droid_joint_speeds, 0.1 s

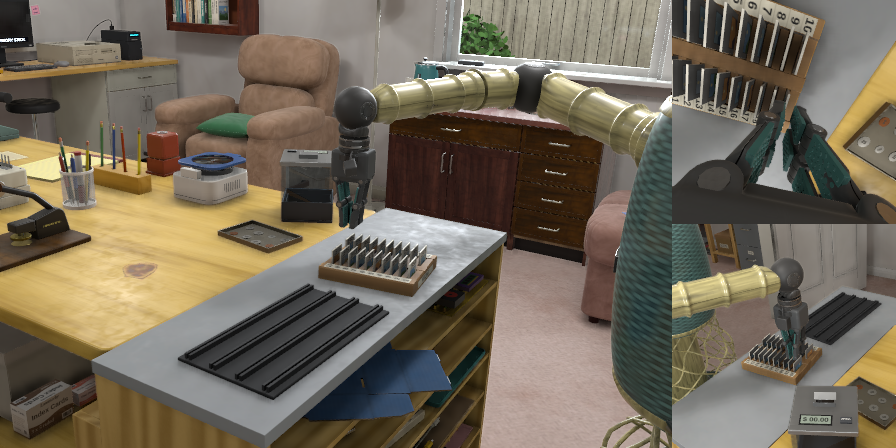R joints 101 39 82 103 98 87 -32, 737 -113 95, 0 0 -100, 100 9 0, 10. Torso joints 482. Camera 123 1116 550, 44 -84 -32, -88 -48 3

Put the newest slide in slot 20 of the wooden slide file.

[0.01, 0.02, 0.00, 0.01, 0.01, 0.01, 0.00, 0.91, 0.000]
